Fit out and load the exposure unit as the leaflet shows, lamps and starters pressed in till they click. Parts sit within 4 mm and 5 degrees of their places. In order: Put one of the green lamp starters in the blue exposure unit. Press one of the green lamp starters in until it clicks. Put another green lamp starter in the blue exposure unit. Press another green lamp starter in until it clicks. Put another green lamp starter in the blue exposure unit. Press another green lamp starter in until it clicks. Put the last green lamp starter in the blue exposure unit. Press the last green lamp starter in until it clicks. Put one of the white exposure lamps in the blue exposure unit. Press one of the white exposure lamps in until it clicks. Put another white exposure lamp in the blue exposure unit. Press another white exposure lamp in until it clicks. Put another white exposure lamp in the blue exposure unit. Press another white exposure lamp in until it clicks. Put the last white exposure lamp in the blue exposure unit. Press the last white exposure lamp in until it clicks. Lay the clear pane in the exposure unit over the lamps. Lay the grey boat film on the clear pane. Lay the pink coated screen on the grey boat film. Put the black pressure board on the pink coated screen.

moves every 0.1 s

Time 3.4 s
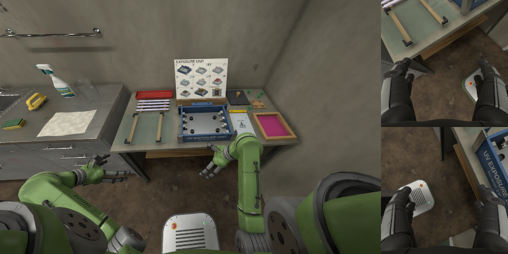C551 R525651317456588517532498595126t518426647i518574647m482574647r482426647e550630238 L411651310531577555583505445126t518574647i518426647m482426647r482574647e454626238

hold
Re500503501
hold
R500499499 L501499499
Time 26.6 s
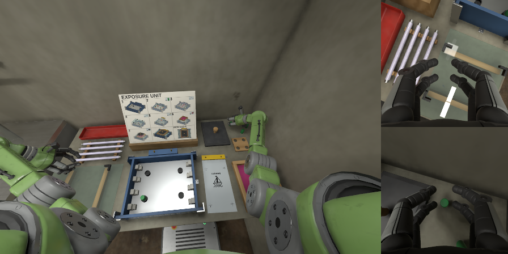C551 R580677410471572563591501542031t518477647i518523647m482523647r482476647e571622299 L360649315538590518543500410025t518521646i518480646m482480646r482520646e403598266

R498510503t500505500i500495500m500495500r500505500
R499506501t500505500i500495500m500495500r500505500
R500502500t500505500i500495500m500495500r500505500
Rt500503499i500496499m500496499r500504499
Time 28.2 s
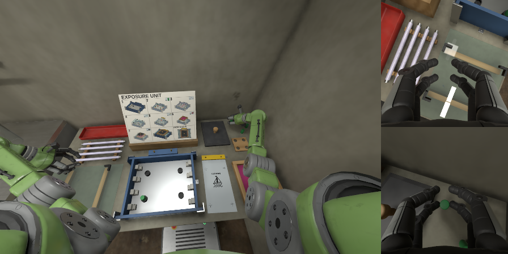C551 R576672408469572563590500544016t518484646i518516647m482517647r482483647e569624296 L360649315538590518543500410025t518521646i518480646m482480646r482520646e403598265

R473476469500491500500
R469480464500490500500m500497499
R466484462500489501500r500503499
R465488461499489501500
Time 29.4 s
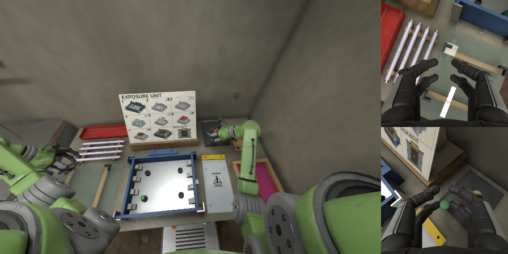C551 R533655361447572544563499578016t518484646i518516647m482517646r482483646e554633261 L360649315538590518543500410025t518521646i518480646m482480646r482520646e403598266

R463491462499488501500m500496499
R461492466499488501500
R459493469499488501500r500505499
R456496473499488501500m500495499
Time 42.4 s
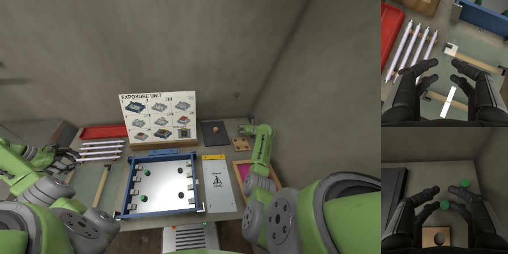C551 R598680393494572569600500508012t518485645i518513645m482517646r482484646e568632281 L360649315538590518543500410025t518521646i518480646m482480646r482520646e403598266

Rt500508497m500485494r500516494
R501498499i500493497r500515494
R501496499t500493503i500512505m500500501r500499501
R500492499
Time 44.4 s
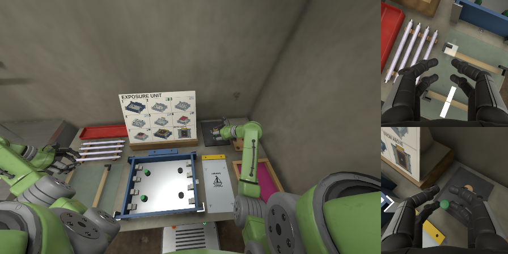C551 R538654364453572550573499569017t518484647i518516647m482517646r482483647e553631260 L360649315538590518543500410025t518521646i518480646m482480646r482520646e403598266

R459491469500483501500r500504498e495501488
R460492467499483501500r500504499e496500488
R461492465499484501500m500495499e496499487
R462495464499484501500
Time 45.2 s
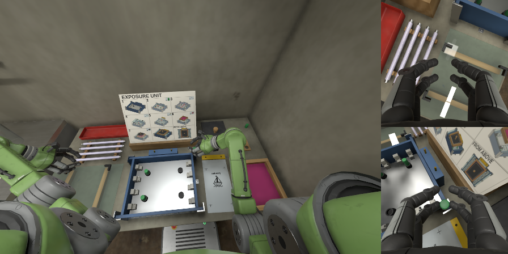C551 R504652336435572524535500594017t518484647i518516647m482517647r482483647e551632248 L360649315538590518543500410025t518521646i518480646m482480646r482520646e403598266

R467524469500486500500
R469527470500487501500
R471527472500488501500m500495498r500506498
R476523477500489501500
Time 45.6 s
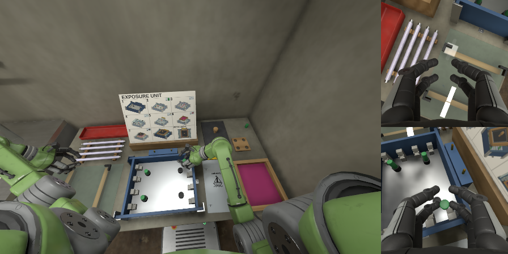C551 R490663323432572512517500599017t518484647i518516647m482516647r482483647e552634243 L360649315538590518543500410025t518521646i518480646m482480646r482520646e403598266

R484516484500492501500
R491508491m500494498
R497503496500499500500
hold
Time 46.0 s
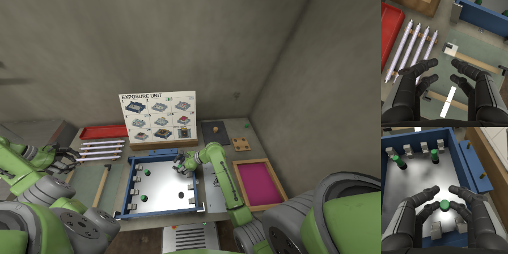C551 R485668318431572507510500600017t518484647i518516647m482517647r482483647e552635242 L360649315538590518543500410025t518521646i518480646m482480646r482520646e403598266

R501499499r500506498
hold
hold
R501502499e500494501
R501505499499500500500e500495501
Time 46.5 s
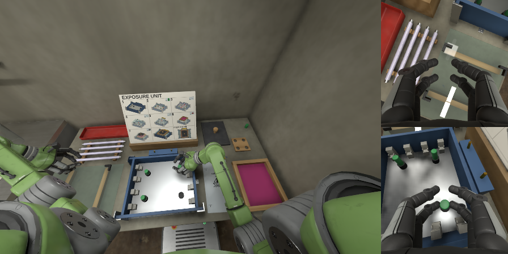C551 R485670318431572506510500600017t518484647i518516647m482517647r482484647e552636242 L360650315538590518543500410025t518521646i518480646m482480646r482520646e403599266

R501508499e500499501
R501511499m500493498r500507498e500503501
R501510500500500500500e500502501
R501509500e500502501
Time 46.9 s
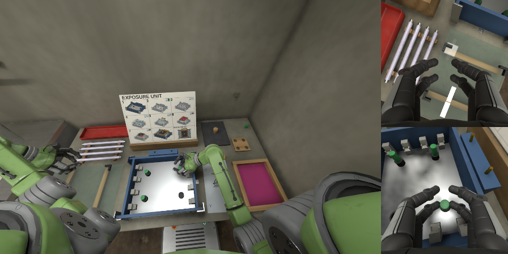C551 R485674319431572506509501600017t518484647i518516647m482517647r482484647e552635242 L360650315538590518543500410025t518521646i518480646m482480646r482520646e403599266

R501505499e500501500
R502503498
hold
R501501499
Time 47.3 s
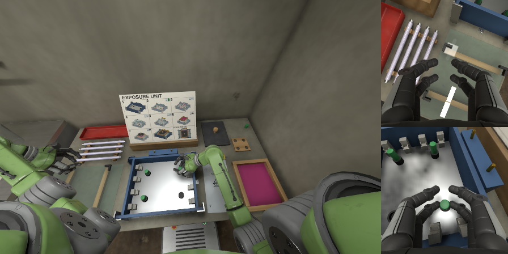C551 R485675318431572506510501600017t518484647i518516647m482517647r482484647e552636242 L360650315538590518543500410025t518521646i518480646m482480646r482520646e403599266

hold
hold
R501498499t500497500i500503500m500496499r500504498
Rt500494500i500506500m500500499r500500498
Rt500495500m500500499r500499498
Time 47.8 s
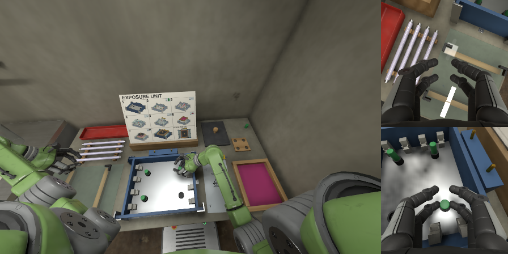C551 R485675318431572506510501600022t518481647i518518647m482517647r482483646e552635242 L360650315538590518543500410025t518521646i518480646m482480646r482520646e403599266

R501499499m500501498r500498498
R501496499m500501499r500498499
R501493500m500502500r500497500
R501490500m500503501r500497502
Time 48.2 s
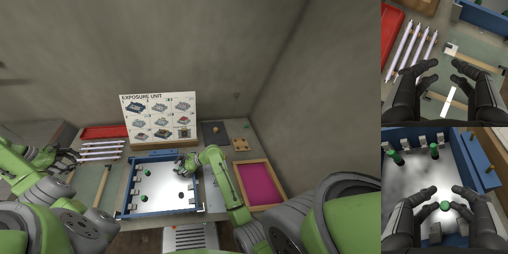C551 R485674318431572506510501600028t518478647i518522647m482518645r482481645e552635242 L360650315538590518543500410025t518521646i518480646m482480646r482520646e403599266

R501488499501500501500t500503500i500497500m500500501r500499502
R501490499t500505500i500495500m500497501r500502501
Rt500505500i500495500r500504500
Rt500505500i500495500m500496500r500505500
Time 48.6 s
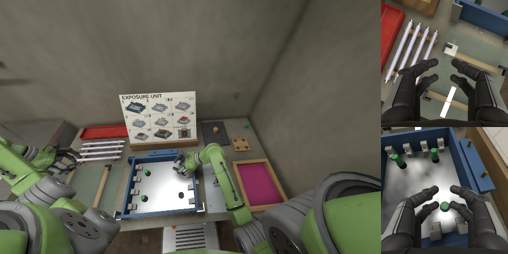C551 R485670319431572506510500600020t518483647i518518647m482518647r482481646e552635242 L360650315538590518543500410025t518521646i518480646m482480646r482520646e403599266

Rt500505500i500495500m500495500r500504500
Rt500505500i500495500m500495500r500504500
Rt500505500i500495500m500495500r500504500
R501500499t500505500i500495500m500495500r500504500
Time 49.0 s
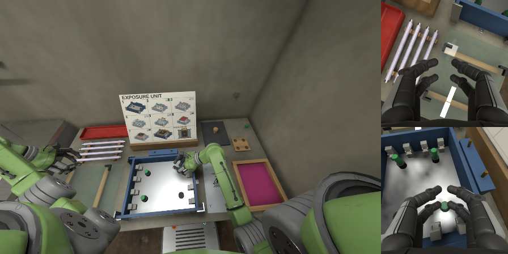C551 R485670318431572506510500600008t518489647i518512647m482512647r482486646e552635242 L360650315538590518543500410025t518521646i518480646m482480646r482520646e403599266

R501501499t500505500i500495500m500495500r500504500
Rt500505500i500495500m500495500r500504500
R501501499t500504500i500495500m500495500r500504500
R502503499i500496500m500496500r500504500
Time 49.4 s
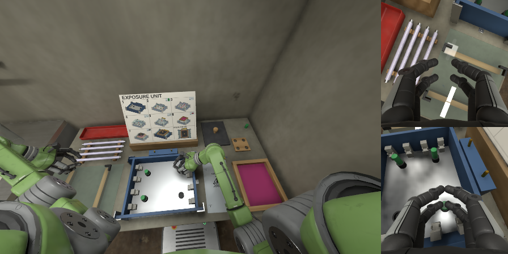C551 R485671318431572506510500600000t518494647i518508647m482507647r482490646e552635242 L360650315538590518543500410025t518521646i518480646m482480646r482520646e403599266

R502505499r500505500
R502507498i500497499m500499500r500503500
R502510498t500506498i500492497m500494498r500505498
R502513498m500494497
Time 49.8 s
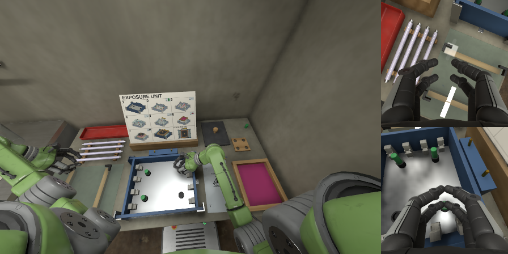C551 R485671319430571507510500600000t518494647i518507648m482506647r482492647e552635242 L360650316538590518543500410025t518521646i518480646m482480646r482520646e403599267

R502515498r500505498
R503515496m500494498
R504514494
R508510495t500504497
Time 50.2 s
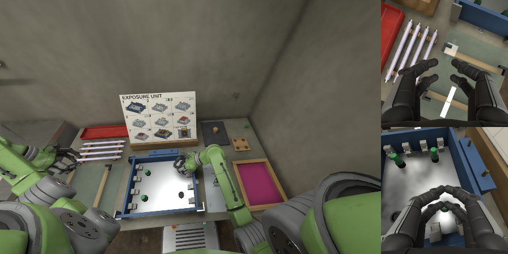C551 R485671319430571508510499600000t518495647i518507648m482506646r482492646e553635242 L360650316538590519543500410025t518521646i518480646m482480646r482520646e403599267

R512507497i500493497
R511506497t500504498
Rt500504498i500494497
R505506497
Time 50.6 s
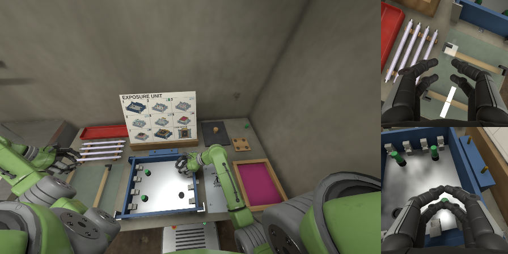C551 R488671319430571507510500600000t518494647i518506647m482504646r482492646e553635241 L360650316539590518543500410025t518521646i518480646m482480646r482520646e404599267

Rt500504498m500495498
hold
hold
R503502497t500503498i500495497m500496498r500504498
R504497498t500498499i500501498m500501499r500500499
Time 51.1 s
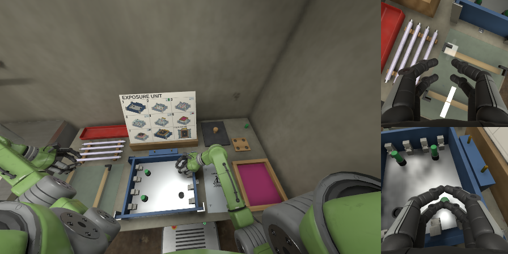C551 R488671318430571507510500600000t518494647i518506647m482505646r482492646e553635240 L360650316539590518543500410025t518521646i518480646m482480646r482520646e404599266

R505488501499502499500t500489500i500510500m500511500r500491500
R507478505498505499500t500483500i500517500m500517500r500486500
R513477511497509497500i500515501m500516501
R519478517496514496500
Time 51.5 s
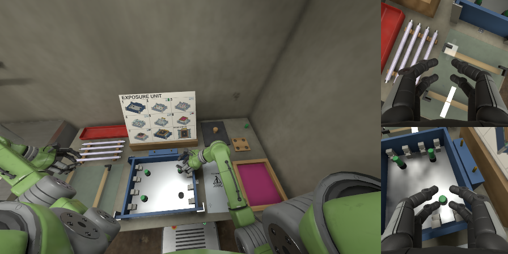C551 R491664321433573509517503599025t518479646i518520647m482518646r482481646e552633241 L360650315538590518543500410025t518521646i518480646m482480646r482520646e403599266

R523480521495517495500t500498500
R525482523494518495500i500501500m500501500
R526485523495518495500e497496513 Le500499500
R526488522496518495500t500501500i500499500e498496511
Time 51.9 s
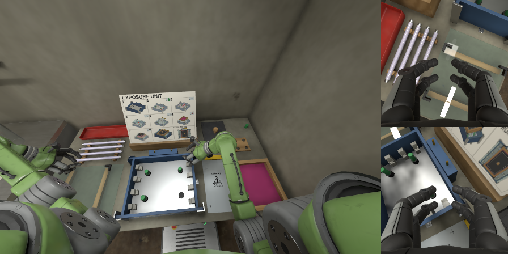C551 R501657331442579519541508591031t518477646i518523647m482522647r482478646e551630246 L360650315538590518543500410025t518521646i518480646m482480646r482520646e403599266

R526492522496518495500e498496510
R526496521496519496500e499496510
R527500521497519496500e499499509
R528503521497519496500e499500508
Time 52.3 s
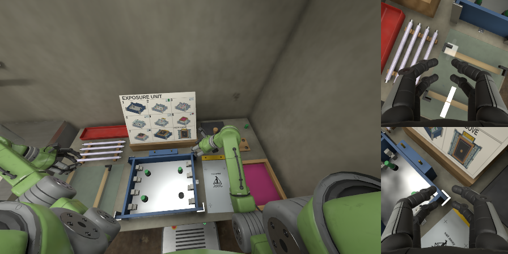C551 R512656340453584529565510576029t518478646i518522647m482522647r482478646e550629250 L360651315538590518543500410025t518521646i518480646m482480646r482520646e403599266

R529504522498519496500e499500509
R529504522498519496500e500500509
R529504522499519496500e500500510
R530505522499519497500e500501511
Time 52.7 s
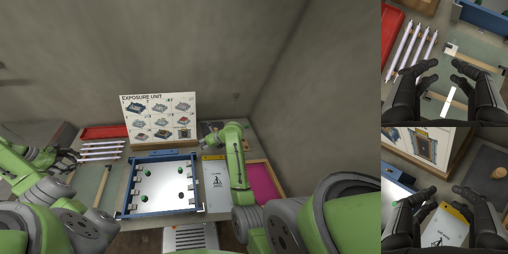C551 R525658350467587537584508554029t518478646i518522647m482522647r482478646e550629254 L360651315538590518543500410025t518521646i518480646m482480646r482520646e403599266

R530505522500519497500e500501511
R531505522500520497500e500501512
R532505523500520497500e501500513
R533505524501519497500e501501516 Le500499500
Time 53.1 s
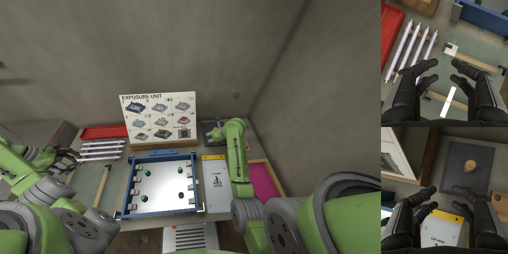C551 R538660360482588543596505528029t518478646i518522647m482522647r482478646e551628260 L360650315538590518543500410025t518521646i518480646m482480646r482520646e403599266

R533505524502519497500
R535505524502519497500
R536505525503519497500
R537505525503519496500
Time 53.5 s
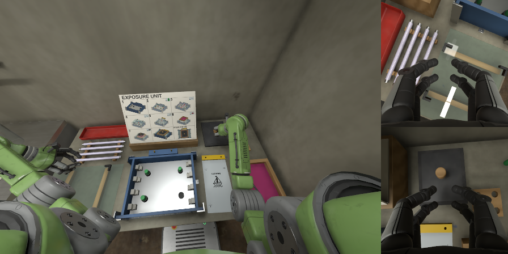C551 R553662371498588548600501501029t518478646i518522647m482522647r482478646e552628267 L360650315538590518543500410025t518521646i518480646m482480646r482520646e403598266

R538505525504519497500
R539505525505519497500
R541506526505519497500
R542506526505519497500
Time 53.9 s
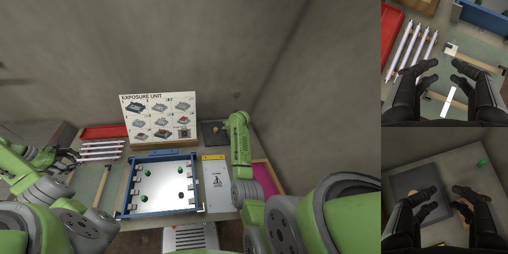C551 R570665383516585550596498473029t518478646i518522647m482522647r482478646e554627276 L360650315538590518543500410025t518521646i518480646m482480646r482520646e403598266

R544506525506519497500
R545506525507518496500
R546507525507518496500
R546507524508518496500
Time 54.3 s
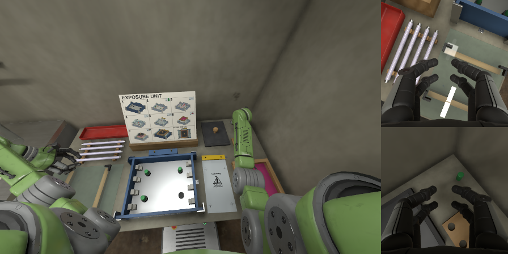C551 R590667394533580551585497448029t518478646i518522647m482522647r482478646e557625286 L360650315538590518543500410025t518521646i518480646m482480646r482520646e403598266

R545509522508516497500
R542511520507514497500
R532510514506511497500
R520507508504507498500
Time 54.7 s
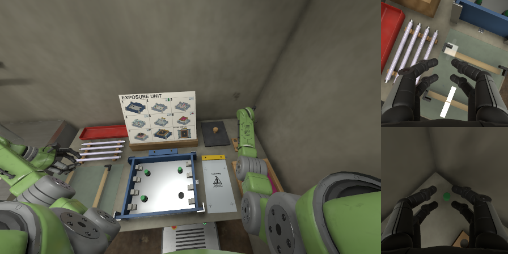C551 R607671402547573549572500431029t518478646i518522647m482522647r482478646e561622295 L360650315538590518543500410025t518521646i518480646m482480646r482520646e403598265

R509504503502503499500
hold
hold
hold
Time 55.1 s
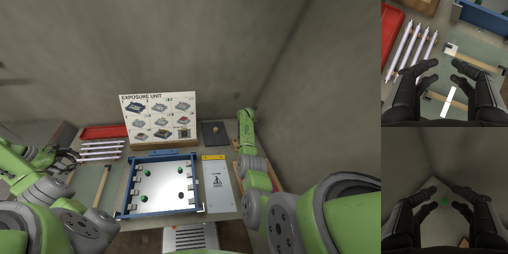C551 R609672403549572549571500429029t518478646i518522647m482522647r482478646e562622297 L360650315538590518543500410025t518521646i518480646m482480646r482520646e403598266

hold
hold
R502502500
R502505500
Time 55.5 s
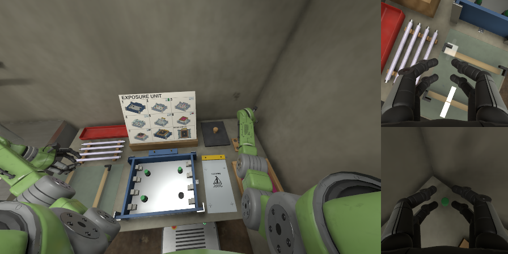C551 R609673403549572549571500429029t518478646i518522647m482522647r482478646e562622297 L360650315538590518543500410025t518521646i518480646m482480646r482520646e403598266

R503509501
R505511503
R505513504
R505514503t500502500i500497500m500497500r500502500
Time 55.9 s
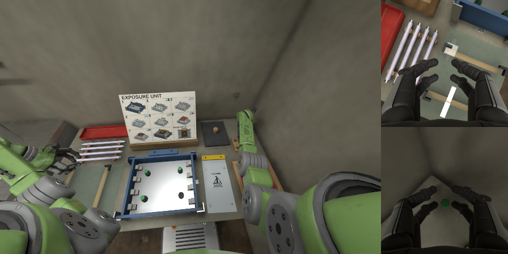C551 R611678405549572549571500429029t518478646i518522647m482522647r482478646e563621299 L360650315538590518543500410025t518521646i518480646m482480646r482520646e403598266

R504511501t500504500i500495500m500495500r500504500
R503506500t500504500i500495500m500495500
Rt500504500i500496500m500496500r500504500
Ri500496499m500496499
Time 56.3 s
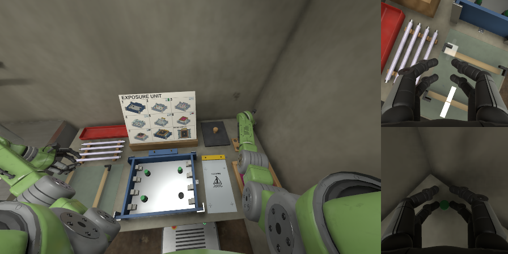C551 R612681406549572549571500429018t518483646i518517647m482517647r482482646e564621300 L360650315538590518543500410025t518521646i518480646m482480646r482520646e403598265

Rt500505498i500491497m500491497r500508497
Rt500509496i500486494m500486494r500514494
Rt500509496i500486494m500484494r500516494
Rt500506498i500491496m500485494
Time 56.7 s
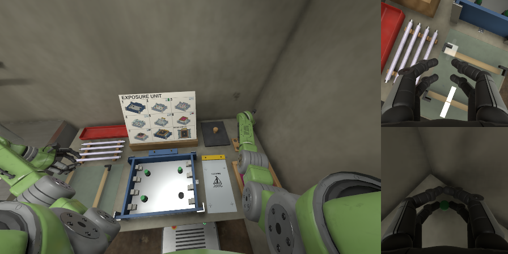C551 R612681405549572549571500429000t518491643i518504642m482515646r482484645e564621300 L360650315538590518543500410025t518521646i518480646m482480646r482520646e403598265

R500498499i500496499
R500496499t500493504i500512505m500501501r500501501
R499491498
R498485497m500501501r500501501
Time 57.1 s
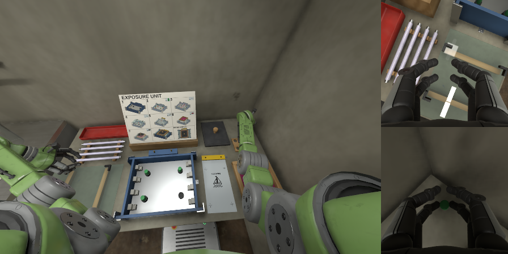C551 R611678405549572549571500429012t518485646i518513646m482517647r482483647e563621300 L360650315538590518543500410025t518521646i518480646m482480646r482520646e403598265

R491478495500498500500
R481474490500496500500r500502500
R471473485500494500500
R462476481500493500500m500498499r500503499
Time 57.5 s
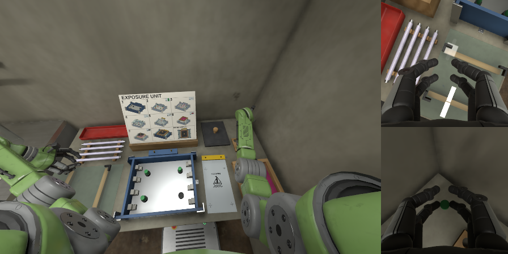C551 R601668401546572553575500434016t518484647i518516646m482518647r482483647e560624293 L360650315538590518543500410025t518521646i518480646m482480646r482520646e403598265

R456481479500491500500
R453485478500490500500
R451488477500490500500m500497499
R451491477499490500500r500503499
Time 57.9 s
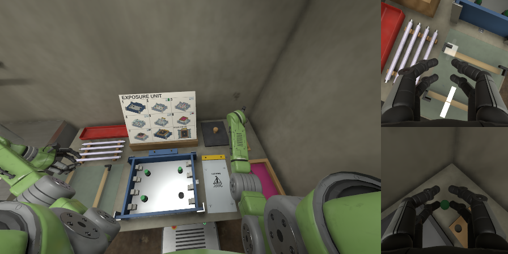C551 R581661392538571559584500445016t518484647i518516646m482517647r482483647e554628280 L360650315539590518543500410025t518521646i518480646m482480646r482520646e403598266

R451492477499490500500
R451493477500490501500m500496499
R451493477500490501500
R451493476500490500500
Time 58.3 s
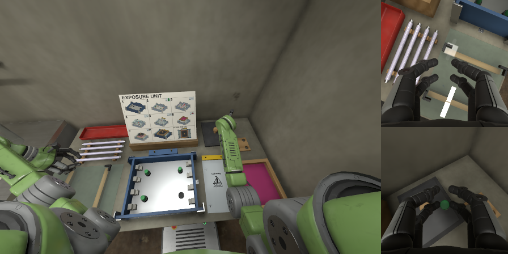C551 R560658383529572563591500458016t518484647i518516646m482517647r482483647e549630269 L360650315538590518543500410025t518521646i518480646m482480646r482520646e403598266

R451493477500490500500m500496499
R451494477500489501500r500504499
R452493477500489501500
R454493476499489500500m500495499
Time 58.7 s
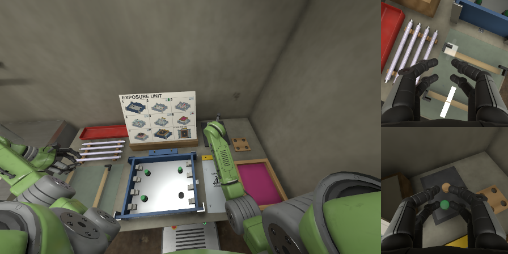C551 R539655373519571567596500472016t518484647i518516646m482517647r482483647e547631260 L360650315538590518543500410025t518521646i518480646m482480646r482520646e403598266

R459493476499488500500
R467495475500486501500r500504498
R475495474500484501500
R482496473500482500500m500495498
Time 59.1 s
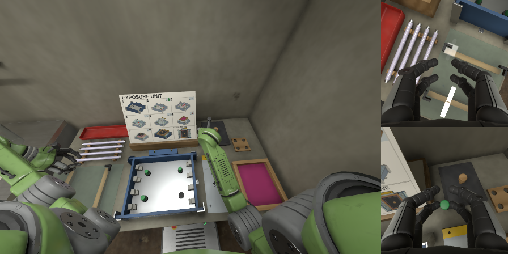C551 R525653363505572570600500493016t518484647i518516646m482517647r482483647e549631252 L360650315539590518543500410025t518521646i518480646m482480646r482520646e403598266

R487496473500481500500
R489496473500481501500
R490496474499480501500
R490496474499480500500r500505498
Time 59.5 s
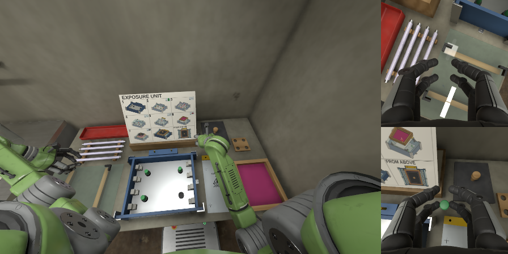C551 R519651352485572568598500522016t518484647i518516646m482516647r482483647e553630241 L360650315539590518543500410025t518521646i518480646m482480646r482520646e403598266

R490496474500481500500
R490497473500481500500r500506499
R490498473500480501500
R491498473500480501500m500495498
